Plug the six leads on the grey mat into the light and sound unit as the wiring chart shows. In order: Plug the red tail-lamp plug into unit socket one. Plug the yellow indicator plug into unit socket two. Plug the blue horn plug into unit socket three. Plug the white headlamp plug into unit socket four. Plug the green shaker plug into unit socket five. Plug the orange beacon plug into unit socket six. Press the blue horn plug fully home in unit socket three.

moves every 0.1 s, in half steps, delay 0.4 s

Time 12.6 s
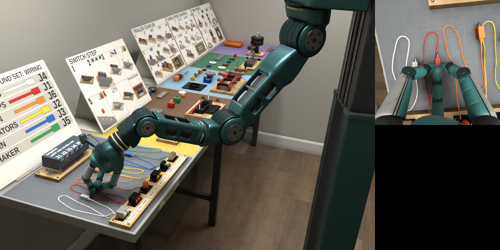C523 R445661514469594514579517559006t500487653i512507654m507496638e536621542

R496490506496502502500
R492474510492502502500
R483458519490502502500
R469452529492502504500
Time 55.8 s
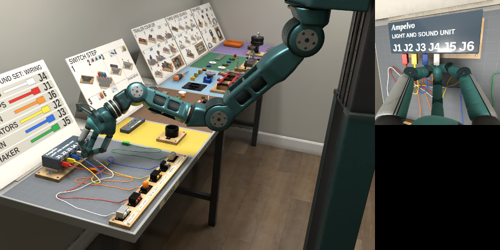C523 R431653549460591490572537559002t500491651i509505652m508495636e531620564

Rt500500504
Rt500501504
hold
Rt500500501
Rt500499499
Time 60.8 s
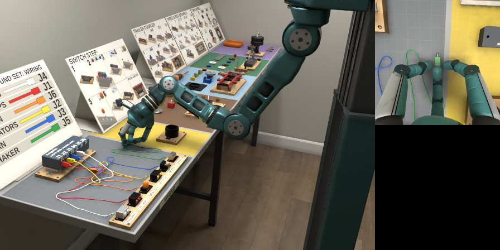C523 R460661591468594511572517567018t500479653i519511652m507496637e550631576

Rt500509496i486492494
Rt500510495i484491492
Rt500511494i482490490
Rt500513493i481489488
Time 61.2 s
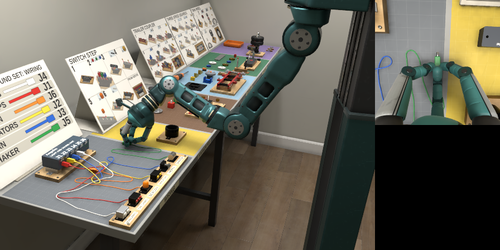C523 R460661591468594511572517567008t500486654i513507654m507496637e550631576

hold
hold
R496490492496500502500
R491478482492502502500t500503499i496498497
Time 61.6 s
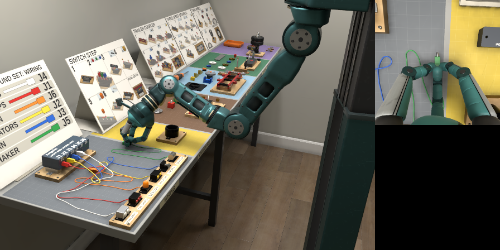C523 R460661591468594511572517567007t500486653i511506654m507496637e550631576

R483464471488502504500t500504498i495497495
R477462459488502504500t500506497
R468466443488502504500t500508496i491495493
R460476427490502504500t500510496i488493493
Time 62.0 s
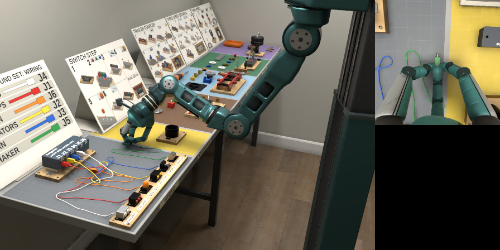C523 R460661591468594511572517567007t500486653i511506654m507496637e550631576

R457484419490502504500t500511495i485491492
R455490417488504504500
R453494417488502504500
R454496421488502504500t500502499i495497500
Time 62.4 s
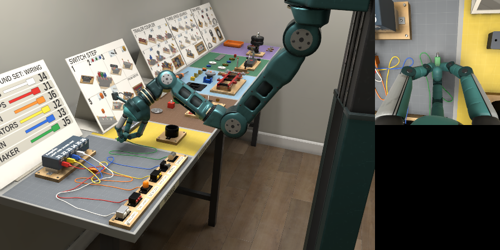C523 R455653582465594503573525564007t500486653i512507653m507496637e546630575

R458498435488502504500i492496499
R463498453490502504500t500504498i490494498
R471502479492502502500t500507497i487492495
R476502497494502502500t500510496i485492492
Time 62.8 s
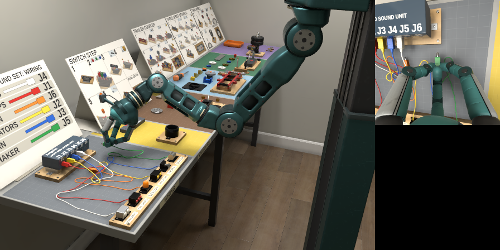C523 R445651565463593497573532560007t500487653i512507653m507496637e541627570

Rt500512494i487492491
R496500502
hold
R500500500
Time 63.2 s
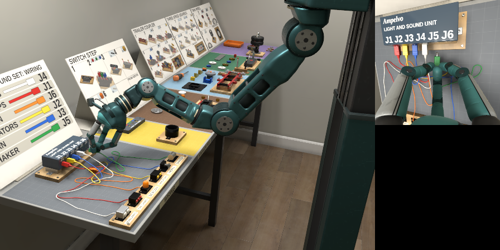C523 R438651554461592491573537557007t500485654i511506655m507496637e536624566

Rt500504499i497498497
Rt500505498i495497495
R496502502502496502500t500507498
R494504502504494502500t500510496i491495493
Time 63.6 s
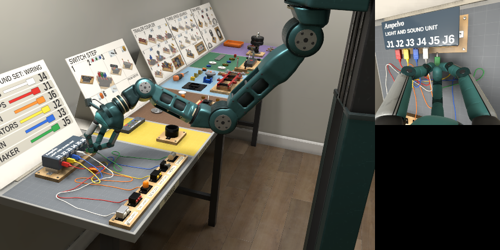C523 R436651554460591490573538556007t500486653i511506654m507496637e535623567

R492504504504492500500t500511496i488493493
R494504504504494500500t500511495i485491493
R492504504502496500500
R490502502
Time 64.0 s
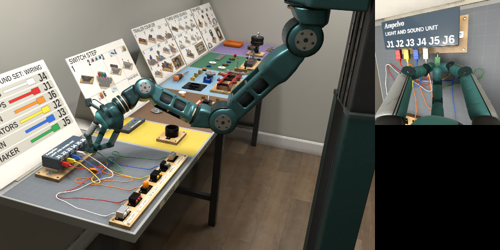C523 R436651555460591490573538557008t500486653i512507653m507496637e535623567

R488498504
R490498504t500501498i495497498
R488500506t500502497i492496497
R488502506t500504496i490494496
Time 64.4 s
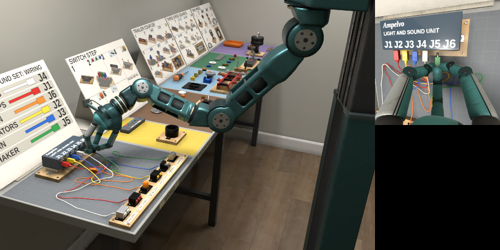C523 R434652555460591491570537561007t500487653i512507653m507496637e533622567

R486502506t500506496i488493495
R486500506t500509496i487493494
R488500506t500512497i487493493
hold
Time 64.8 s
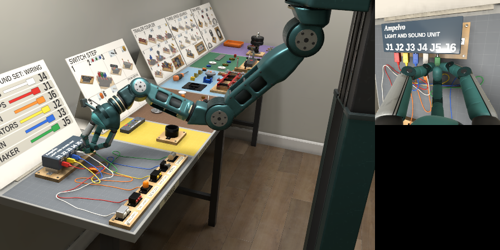C523 R433652556461591490570537561007t500485653i511506653m507496637e532621568

hold
hold
Rt500503498i510506500
Rt500504497i509505499
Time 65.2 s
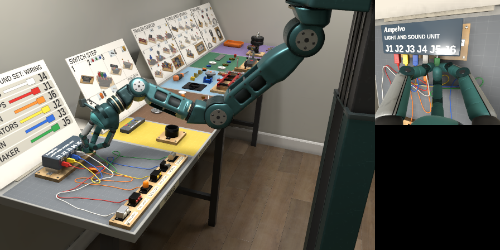C523 R432652556461591490570537561006t500485653i510506653m507496637e531620568

Rt500506497i509505499
Ri510506499
Ri504502501
Rt500503499i500500501
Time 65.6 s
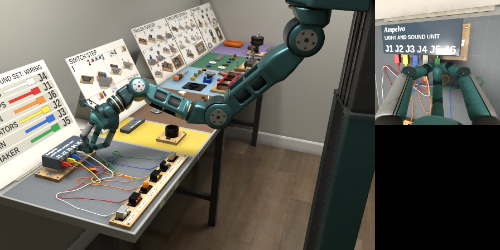C523 R432652556461591490570537561007t500486653i512507654m507496637e531620568

Rt500502500
Rt500502500i498499501
Rt500501500
hold
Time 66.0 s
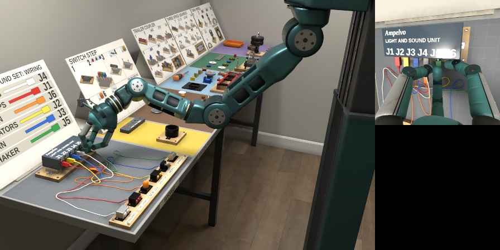C523 R431652556460591490570537561014t500489652i523513653m507496637e530619568

Rt500500499
hold
Rt500499500i499500500
R502498500
R504496498500502500500t500501500
R508494494
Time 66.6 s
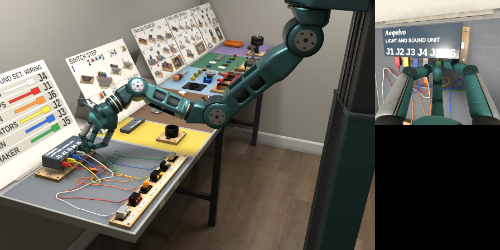C523 R431652556460591490570537561013t500488653i521512654m507496637e530619568

R512496492500502500500t500503499
R518498491498502500500t500502500
R520502491498502500500t500500501i501500499
R516508494t500499500
R510510498i501501499
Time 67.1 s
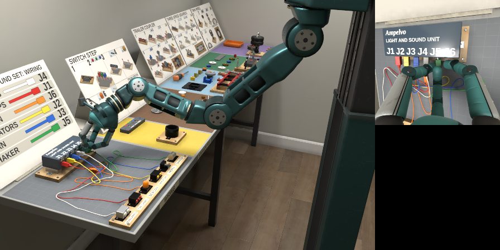C523 R431651556460591491570537561013t500487653i520512654m507496637e531620568

R504508500
Ri501501499
hold
R500500500
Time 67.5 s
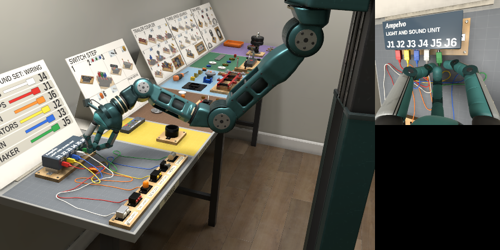C523 R435651554460591490571538559012t500488653i520512654m507496637e534623567

Rt500502500i491495500
Ri491495501
Ri490494500
Ri493496499
Ri495497499
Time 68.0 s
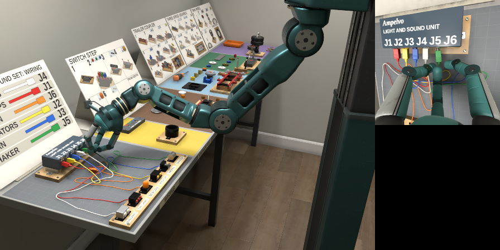C523 R435653554460591490571538559014t500488652i522512653m507496637e535623567

hold
hold
hold
hold
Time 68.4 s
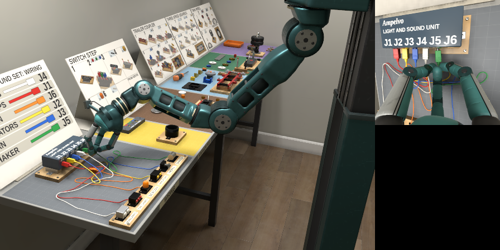C523 R435653554460591490571538559005t500489653i511506653m507496637e535623567

hold
R496500504
R490500506
R488498506
R488498504
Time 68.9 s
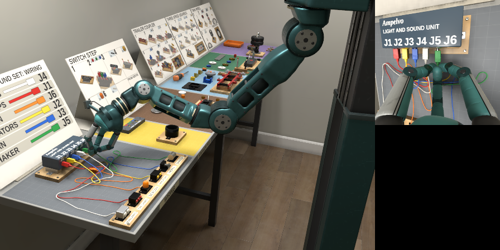C523 R435653554460591490571538559004t500489653i510506653m507496637e535623567

R488498504t500501500
R484496504t500502500
R482496509
R480496511t500503499i501501501
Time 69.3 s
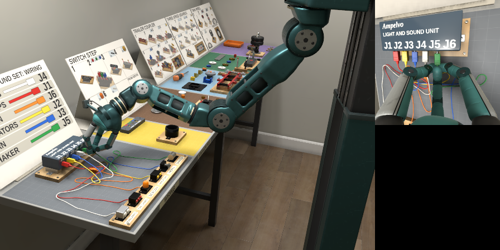C523 R434653555460591490571538560003t500489653i509505653m507496637e534622567

R478494513i502501501
R476492515
hold
R480496509
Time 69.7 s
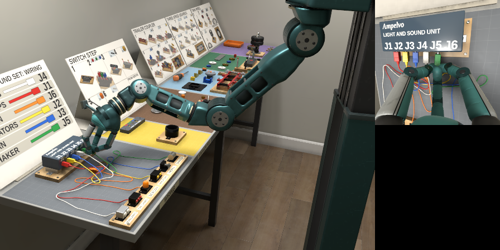C523 R434653555461592489571537560002t500490653i508505652m507496637e532621567

hold
hold
R478494511
R476494511
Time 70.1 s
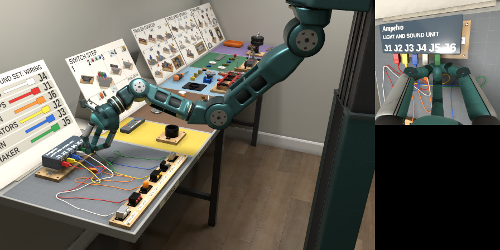C523 R433653555462592489571537560002t500490653i508505652m507496637e531620568

hold
Rt500499500i501500500
Ri501501501
hold
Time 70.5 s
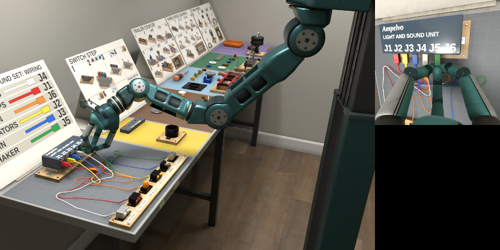C523 R433653556462592489571537560002t500490653i508505652m507496637e531620568

R478494511i502501501
R490490506510498504500i503502502
R506484498518494501500
R523474481522492497500
R537468463520490495500t500501500i499499499
R544480441520490493500
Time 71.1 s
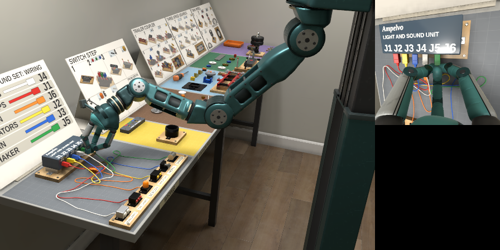C523 R433653556462592489571536560002t500490652i508505652m507496637e531620568

R542500431520490493500
R530516441514492496500
R519520461508494498500
R509514484504498498500
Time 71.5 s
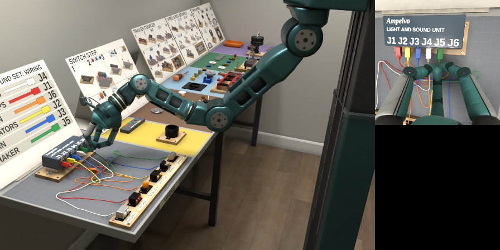C523 R435649554463593498569529566005t500489653i511506654m507496637e532621564

hold
R500500500
hold
R498500500
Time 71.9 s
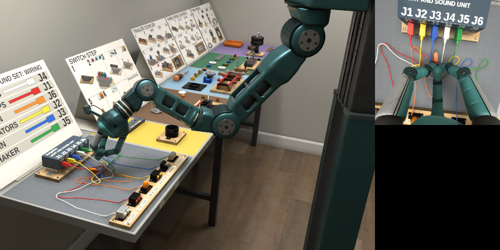C523 R443650541466594507565518574003t500489653i509505652m507496637e535623558

R488502504500498500500
R478504509498496500500
R472508511
R474512509
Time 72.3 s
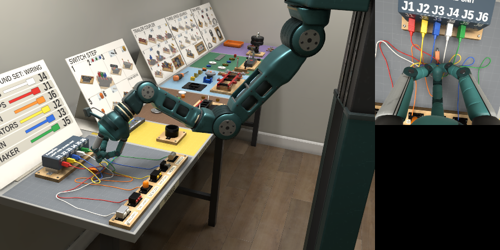C523 R444651540467594508565517574003t500489653i509505652m507496637e536624557

R480516507
R488522504
R496522502
R500520500
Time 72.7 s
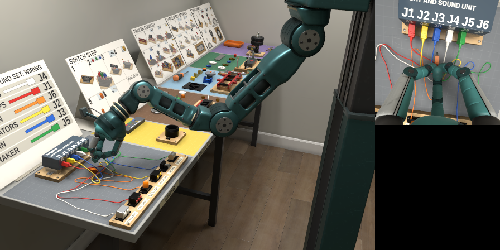C523 R440652542467594506564517575003t500489653i509505652m507496637e533621558

R506516498
R512510496
R518504493
R520502493
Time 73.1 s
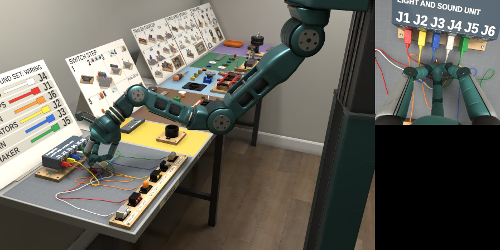C523 R437656543467594506564517575003t500489653i509505652m507496637e532620558

R514500496
hold
hold
hold
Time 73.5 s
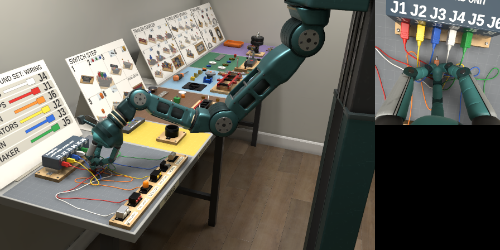C523 R439658542466594506564518575003t500489653i509505652m507496637e534622558

Rt500487499i510506499
R500500500
Rt500490500i510506500
hold
hold
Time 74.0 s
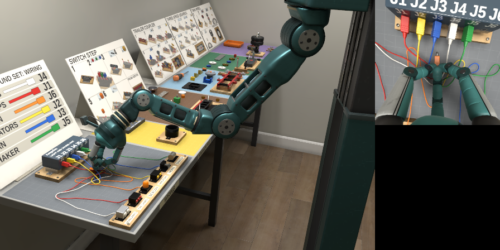C523 R441658541466594506564518575003t500489653i509505652m507496637e535623558

hold
hold
hold
hold
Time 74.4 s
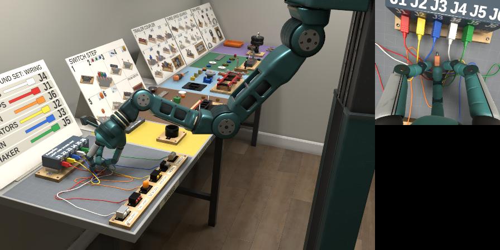C523 R441658541467594506564518575019t500477652i519511652m507496637e535623558

R500506500
R500512498
R500518498
R500516498
R500510500
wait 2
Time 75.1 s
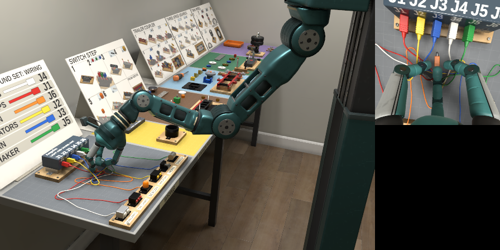C523 R441659541466594506564518575020t500477653i520512652m507496637e535623558

Rt500510500i490494501
Rt500512500i491495501
Ri490494500
Rt500505499i492495499
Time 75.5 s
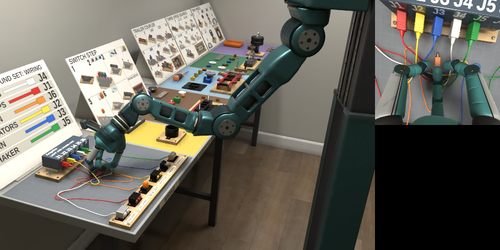C523 R441661541466594506564518575020t500476653i520512652m507496637e536624558

Rt500505498i489494497
Rt500507497i486492495
Rt500509495i484491492
Rt500511494i482490489
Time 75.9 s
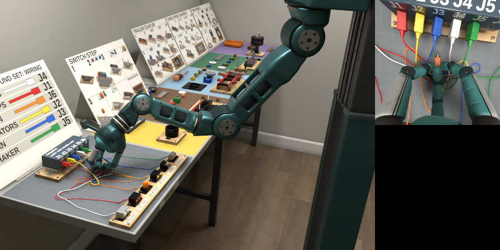C523 R441661541466594506564518575009t500485654i513508654m507496637e536624558

Rt500513493
Rt500515492i484491490
Rt500517491i485491490
Rt500519490
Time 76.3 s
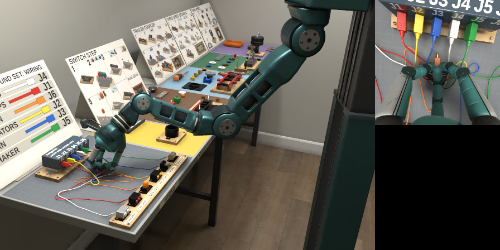C523 R441661541466594507564518575007t500485654i511506655m507496637e536624558

R500502500t500520490i485491490
R500486502494504502500
R502468508488506504500
R503446518484508504500
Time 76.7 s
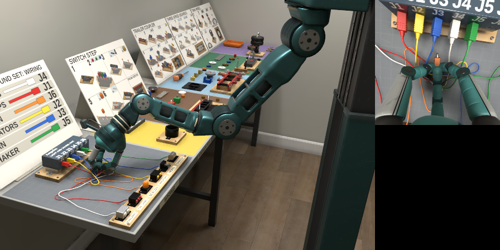C523 R441661541466594507564518575006t500486653i511506654m507496637e536624558

R505436530484508504500
R508448558482510505500
R511472584484510504500
R496496580484508504500
